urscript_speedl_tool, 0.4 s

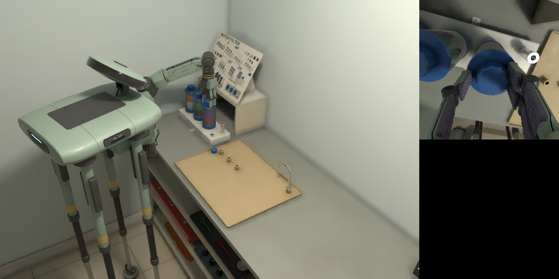R -8 1037 1864, 0 100 0, 71 0 -71, 54. Base. Camera 1243, 0 57 82, 100 0 0

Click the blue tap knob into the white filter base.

speedl(in_tool([-0.009, 0.015, -0.087, 0.01, 0.04, -0.10]), a=5)
rq_move(141)
set_base([0.000, 0.000, 0.000])
